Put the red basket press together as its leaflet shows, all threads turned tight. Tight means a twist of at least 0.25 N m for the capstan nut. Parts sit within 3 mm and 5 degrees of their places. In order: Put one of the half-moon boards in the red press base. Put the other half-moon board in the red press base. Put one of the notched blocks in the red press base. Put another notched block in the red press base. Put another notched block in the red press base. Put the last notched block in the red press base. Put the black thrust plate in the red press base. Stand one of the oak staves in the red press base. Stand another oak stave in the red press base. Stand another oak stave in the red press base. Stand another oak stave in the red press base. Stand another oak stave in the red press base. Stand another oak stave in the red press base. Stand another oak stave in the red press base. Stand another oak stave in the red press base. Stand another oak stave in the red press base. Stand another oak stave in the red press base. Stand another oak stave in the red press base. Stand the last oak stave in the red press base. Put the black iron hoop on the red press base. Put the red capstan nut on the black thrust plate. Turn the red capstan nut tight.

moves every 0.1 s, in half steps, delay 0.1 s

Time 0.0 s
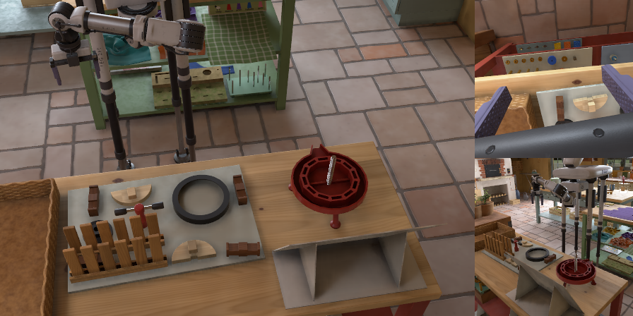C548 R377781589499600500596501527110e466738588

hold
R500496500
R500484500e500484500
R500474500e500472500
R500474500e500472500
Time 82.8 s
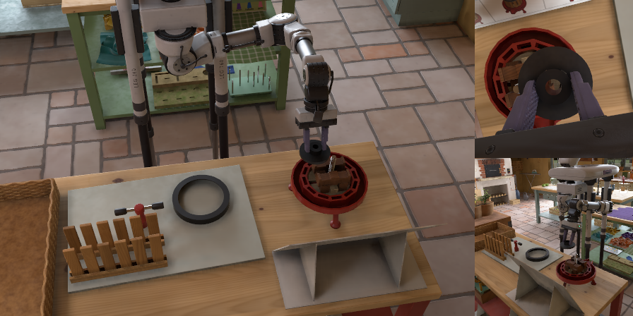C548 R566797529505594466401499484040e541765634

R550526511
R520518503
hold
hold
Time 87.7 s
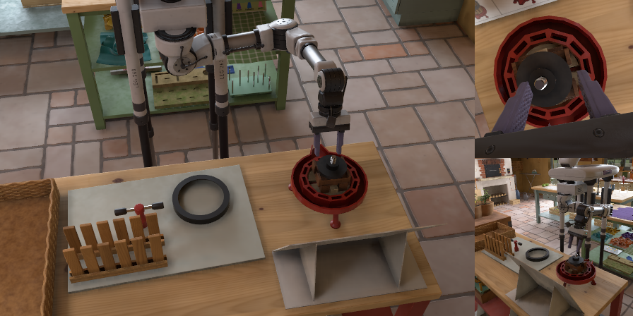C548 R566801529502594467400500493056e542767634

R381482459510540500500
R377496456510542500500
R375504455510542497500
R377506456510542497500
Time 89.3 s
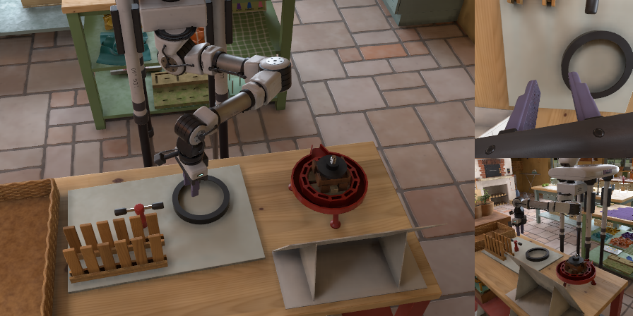C548 R463803493496600499460500591036e526755561

R387518457501534492500
R400528462501528494500
R430534472499516498500
R458536483500506500500
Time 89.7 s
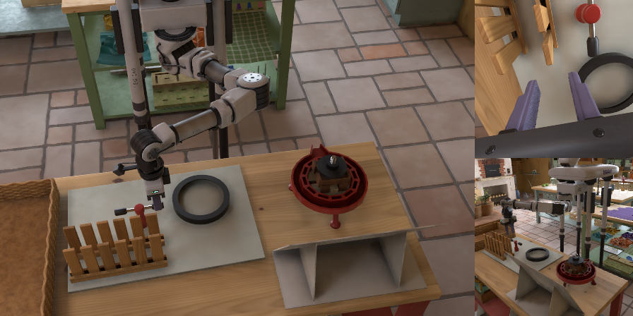C548 R442809485501600500479500598036e511756544

R482522493
R496508498
hold
hold
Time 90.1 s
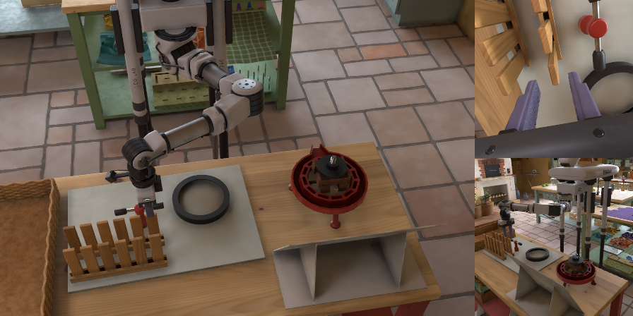C548 R440812484501600500479500598036e510757542

R500516500500500503500
R500532500
R502544499500500503500
R502546499
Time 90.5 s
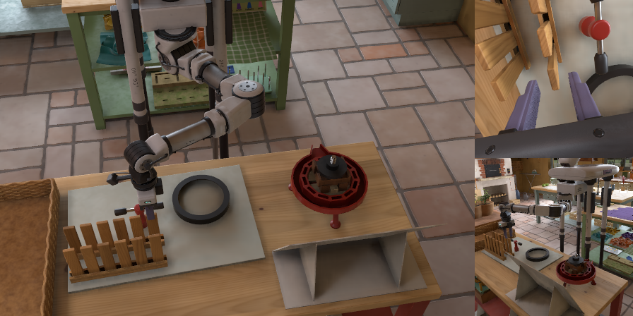C548 R440817484499600500479500598036e511760543

R500544500
R500536500500500500464
R500522500
hold
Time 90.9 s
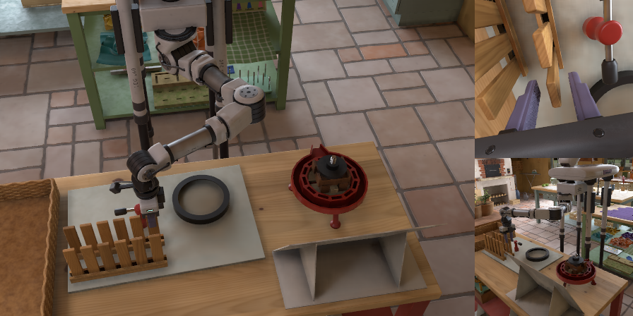C548 R440825484499600500479500598029e511764542

R500500500
hold
hold
R500496500
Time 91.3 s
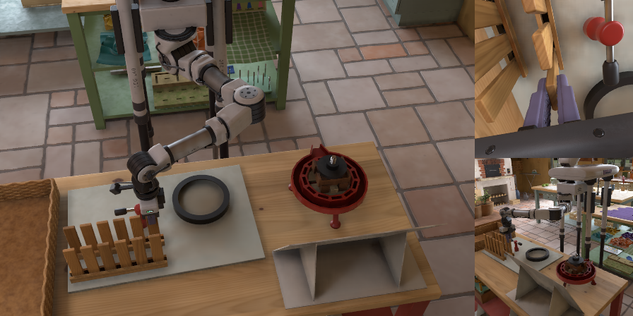C548 R440825484499600500479500598009e511764542

R500476500
R503452500
R512426506500496500500
R528414512500490500500
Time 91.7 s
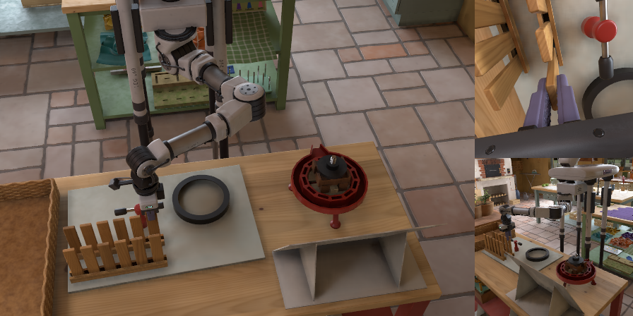C548 R441816485499600500478500598009e512760543

R558420522500476500500
R586438533500464500500
R605456542500458500500
R613472546502454499500e565490586
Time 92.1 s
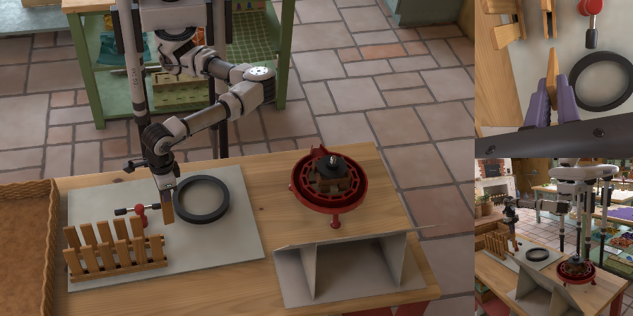C548 R458802491499600499457501590009e522752556

R616482547502454499500
R617488545500454500500
R617490545500452500500
R617492545502452499500
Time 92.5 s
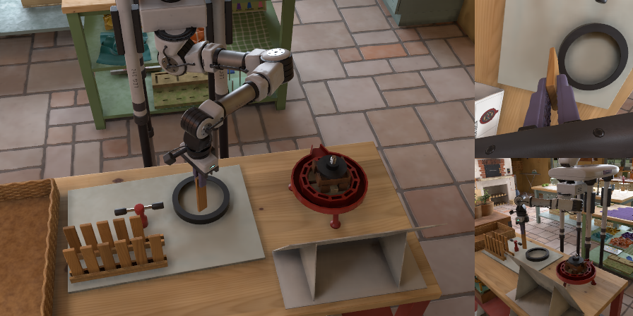C548 R482799500499600498429500570009e534751576

R617490545502454499500
R617490545500454500500
R617490545500454500500
R617490545502452499500
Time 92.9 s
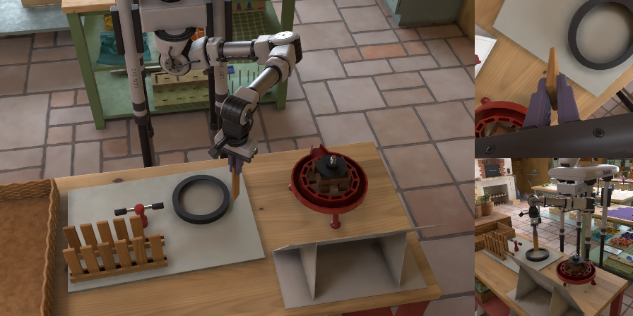C548 R507797510499600499409500542009e540751595

R617490545502452499500
R617490545500454500500
R619492547500454500500
R617496545502454499500
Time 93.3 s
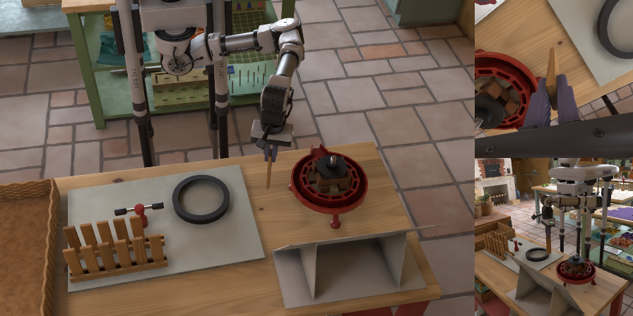C548 R532795519499600499400499509009e541750610

R613504543502460499500
R603514539500468500500
R576526529500480500500
R545530517
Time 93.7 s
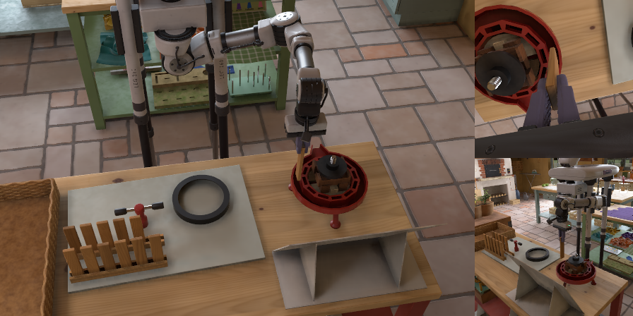C548 R553797527499600499401499485009e542752617

R519522506500498497500
hold
hold
hold
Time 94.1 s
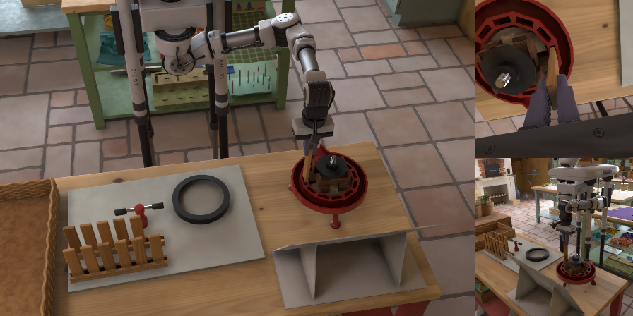C548 R556800528500600500401500484009e542753618

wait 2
R500504500
R498508501
R498512501497500500500
R500512500
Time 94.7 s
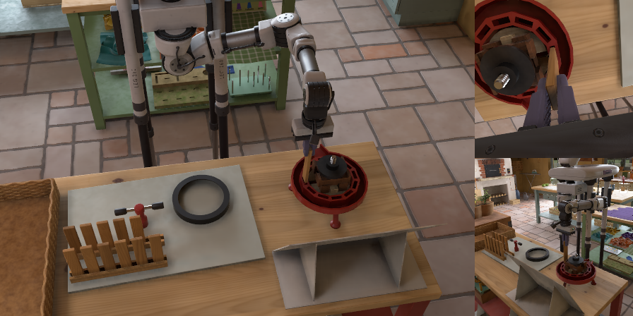C548 R556802528500600499401500484009e542754619

R500512500
R499512498
R500512500
R500512500
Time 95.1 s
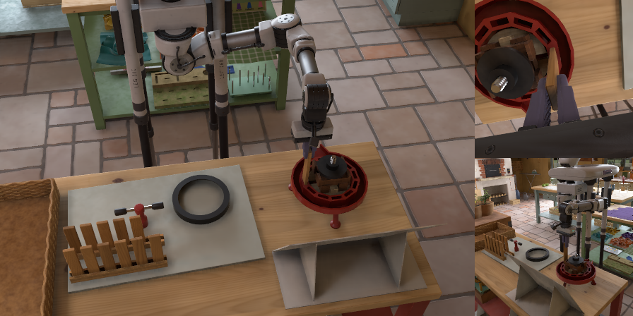C548 R556804528501600499401500484009e542755619

R500512500
R500512500
R500512500
R500512500
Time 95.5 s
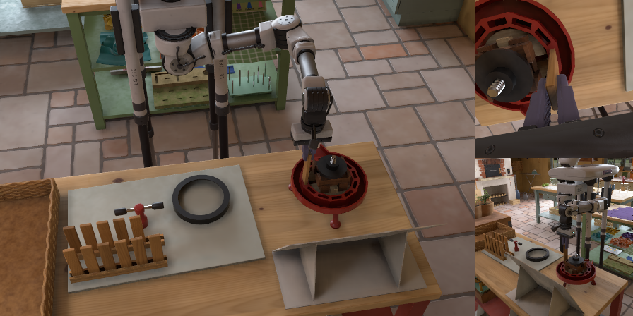C548 R556807528501600498401500484009e543756619

R500510500
R500510500
R499512498
R499512498
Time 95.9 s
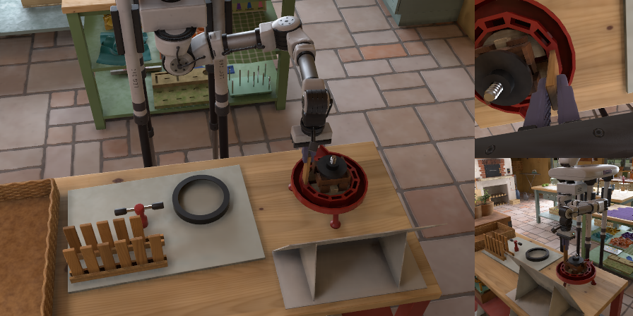C548 R556809528501600498401500484009e543757619

R500508500
R500504500
hold
hold
R500502500500500500517
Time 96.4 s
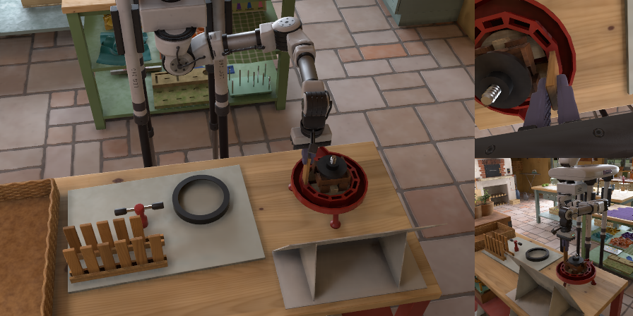C548 R556810528501600498401500484009e543758619

hold
hold
hold
hold
hold
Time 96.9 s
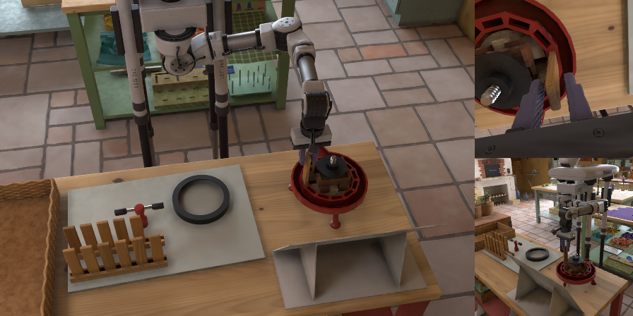C548 R556811528501600499401500484026e543758619

R499494498
R499472498
R496448498
R485436493500498500500e496474488
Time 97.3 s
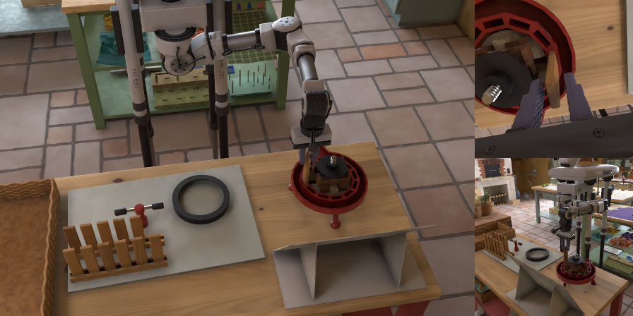C548 R556807528501600498401500484026e542755619

R468436484500492500500
R438452463500480500500
R411472449500468500510
R394490439501458502500
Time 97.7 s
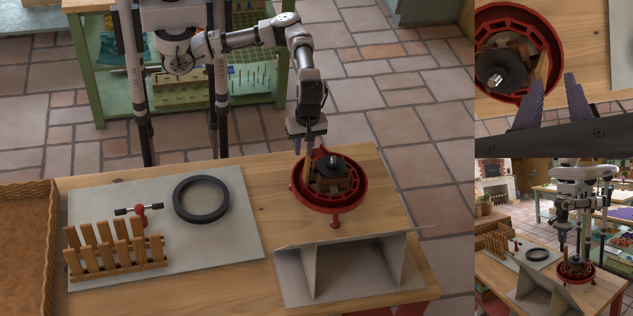C548 R546795523501600498403500474026e541749612

R388502438501452502500
R387510437500448500500
R387512437500448500500
R388512435500450500500
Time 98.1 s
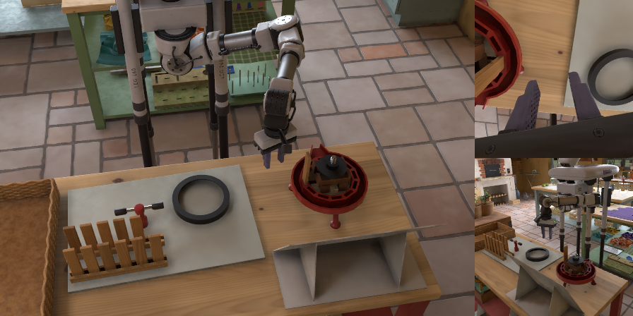C548 R522796510501600499418500442036e538744597

R388512435500450500500
R387512437498448501500e469492411
R387512437498448501500e470516405
R388512435498448501500e464520403
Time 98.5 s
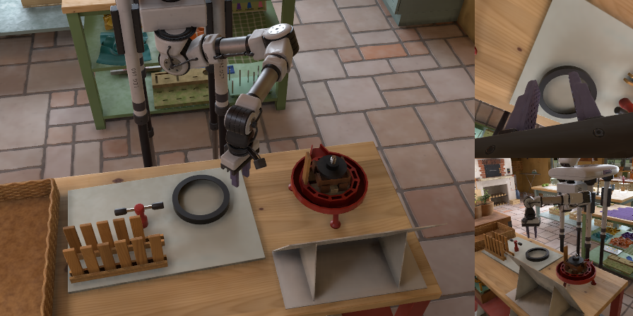C548 R498798496501600500445500417036e532743578

R388512435500450500500e452506404
R388512435500450500500
R387512437498448501500
R387514437498448501500
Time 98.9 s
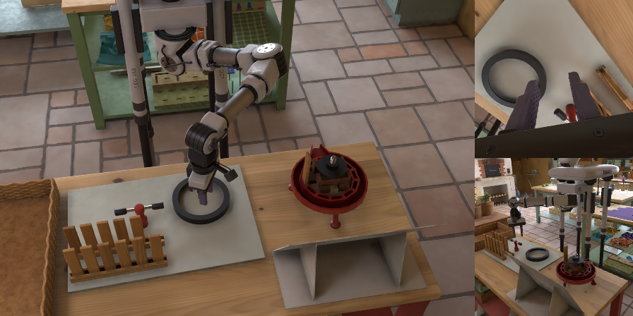C548 R475801483501600500478501402036e520743558

R388518435498450501500
R394526439498458501500
R407532447500466500500
R434538461499478498500
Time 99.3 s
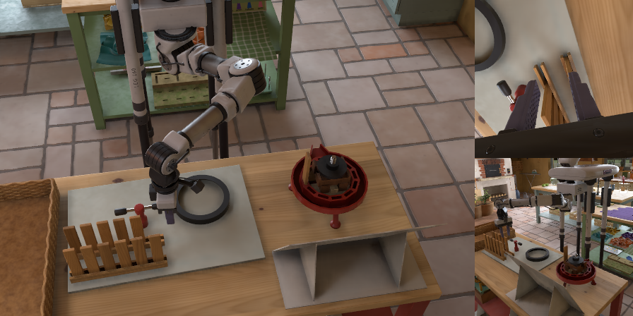C548 R452805470501600501512501401036e503744542

R463538477497490500500
R486524491
hold
hold
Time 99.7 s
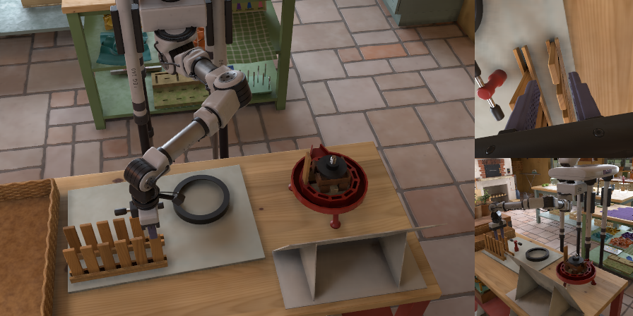C548 R444812466501600500519500402036e499747538

R500502500
R500516500500502500500
R502532499
R502542499500502500500
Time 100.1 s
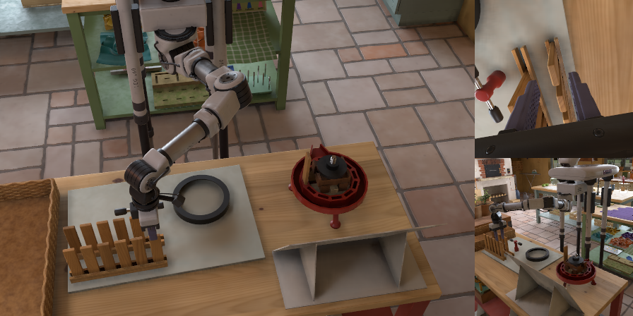C548 R444815466501600500518500402036e499748538

R500546500
R500544500
R500538500500500500464
R500522500
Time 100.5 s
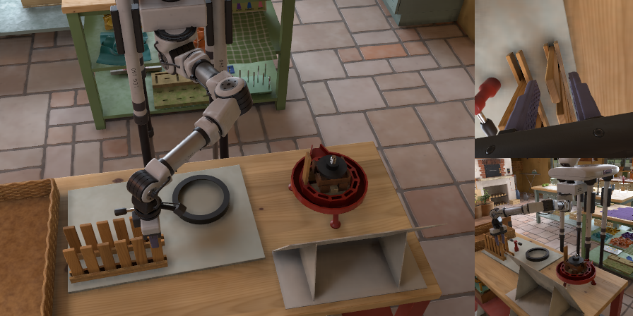C548 R444824466501600500518500402036e500753537

hold
hold
hold
hold
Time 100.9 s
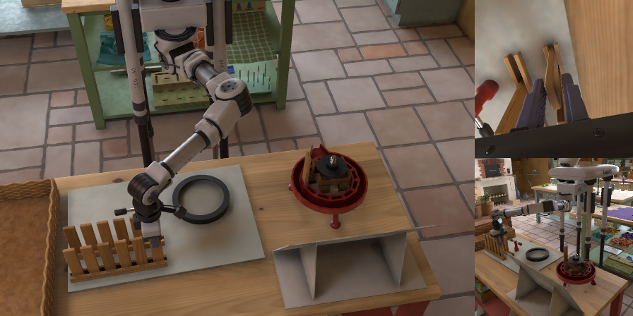C548 R444825466501600500518500402010e500753537

hold
hold
R500496500
R500476500
R501452502
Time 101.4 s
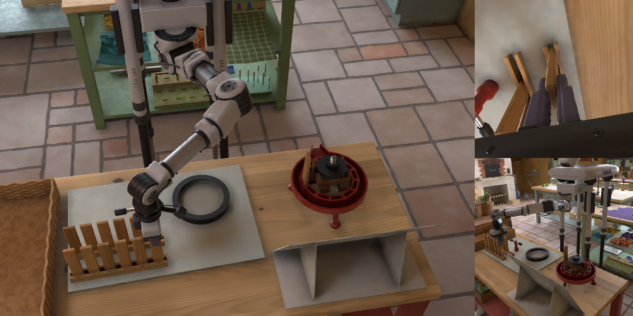C548 R444823466501600500518500402009e500752537

R516434508500504500500
R535428517500506500500e528472529
R565438532500514500500
R593452543500524500500
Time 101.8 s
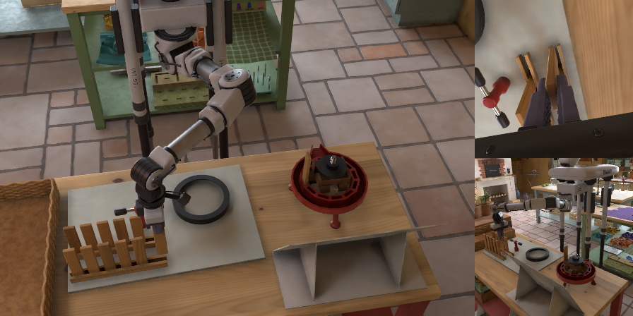C548 R452809469501600499512499401009e506746543

R609466551500530500500
R613474553500532500500
R615482552502532499500
R616486554502532499500
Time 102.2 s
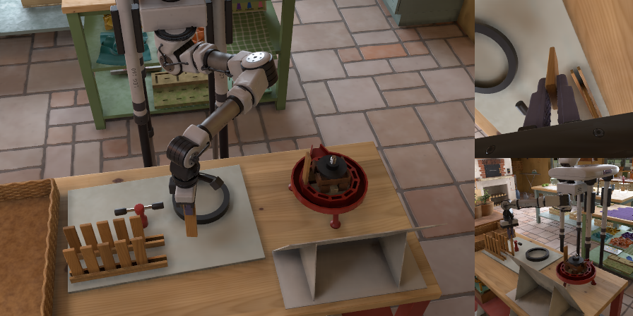C548 R475803480501600499489499401009e521743559

R616486554502534499500
R616484554502534499500
R615484552501532502500
R615486555501532502500
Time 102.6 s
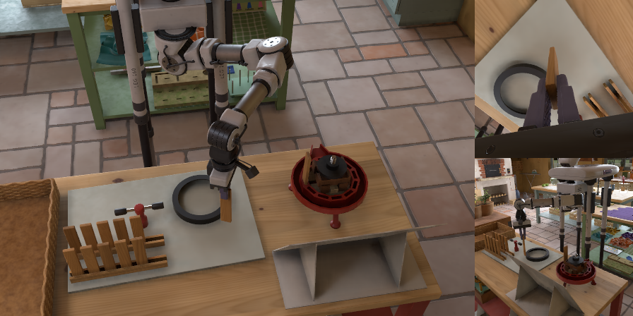C548 R500800491500600499466499406009e532744577

R615486555500534500500
R616486554500534497500
R615484552502532499500
R616486554502532499500e519518563
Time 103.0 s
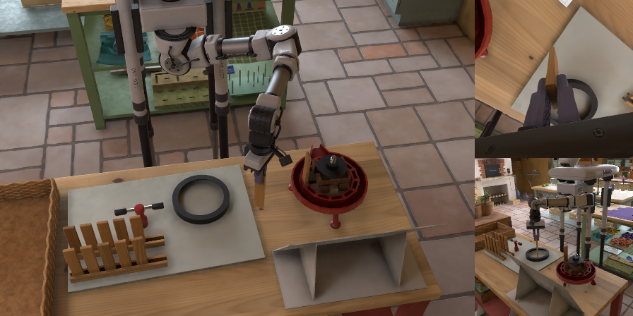C548 R524797503500600499444500417009e538746593

R616488554500534500500
R615490552500534500500
R611498550500528500500
R601508547500522500500
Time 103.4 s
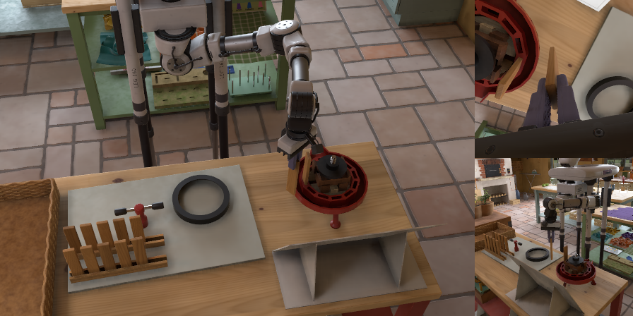C548 R549795514500600499427499432009e541749604

R575522535502514499500
R545530521
R520522507499502498500
hold
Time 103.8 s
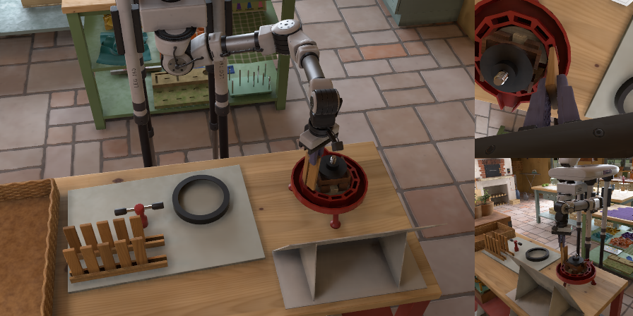C548 R560800519500600499423500437009e542753608

hold
hold
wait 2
R498504501
R498510501502500499500
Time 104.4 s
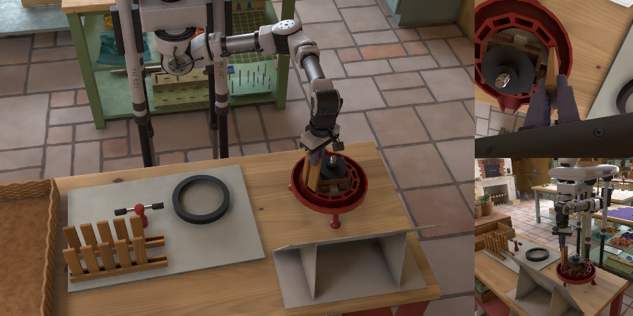C548 R560800519500600499422499437009e542753608

R500512500
R499512498
R500512500
R500512500
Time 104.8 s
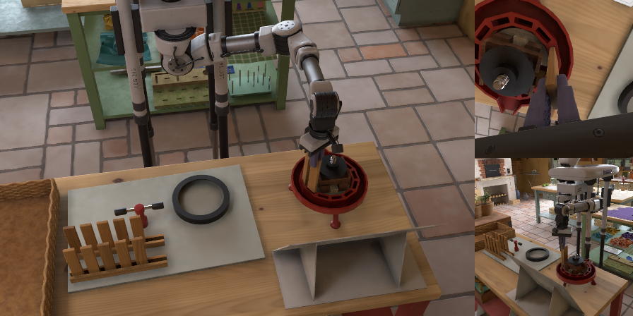C548 R560802519501600499422500437009e542754608

R500512500
R500512500
R500510500
R500510500
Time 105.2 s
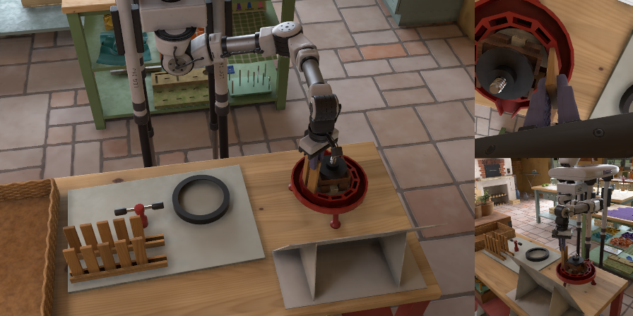C548 R560805519501600500422500437009e543755608

R500512500
R500512500
R500512500
R500512500
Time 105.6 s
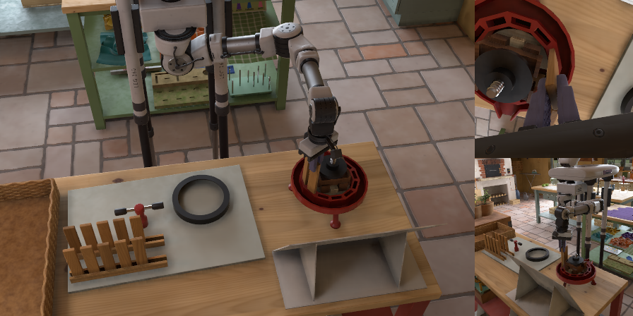C548 R560807519501600500422500437009e543756608

R499512498
R499512498
R500510500
hold
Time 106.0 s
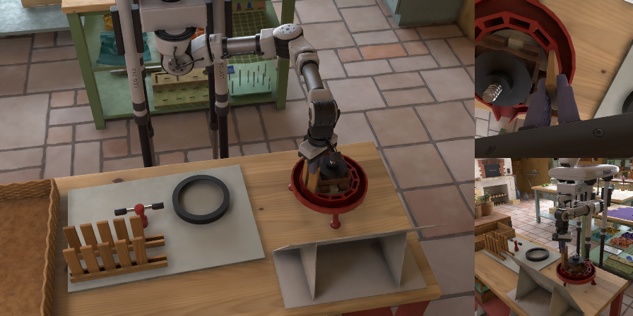C548 R560810519501600500422501437009e543757608

hold
R499500498501500502517
hold
hold
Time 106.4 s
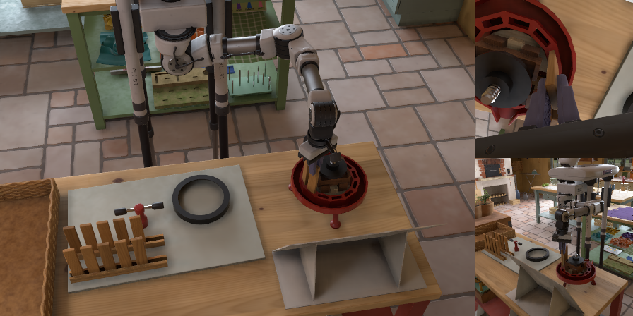C548 R560810519501600500422501437009e543757608

hold
hold
hold
hold
